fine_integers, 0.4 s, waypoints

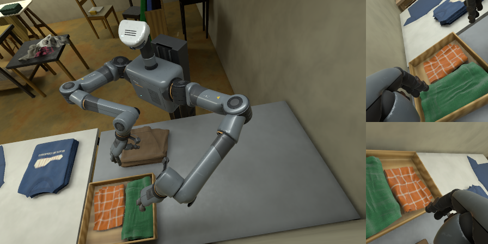R 442 96 238, -14 3 -99, 94 -32 -14, 96, tips 17 -13 122, 29 106 124, 6 107 125, -18 107 121. L 513 348 257, -6 6 -100, -76 65 8, 96, tips 17 12 122, 29 -104 124, 6 -107 124, -18 -107 121. Base. Camera 515 581 999, -41 -39 -82, -56 82 -10
44206,9624,23849,-24635,-17683,1424,9600,1665,-1298,12165,2904,10583,12354,560,10682,12476,-1796,10677,12138,51276,34819,25727,13024,-28235,-1193,9600,1659,1233,12183,2888,-10430,12408,560,-10688,12419,-1801,-10727,12147,0,0,0

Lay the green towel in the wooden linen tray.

done
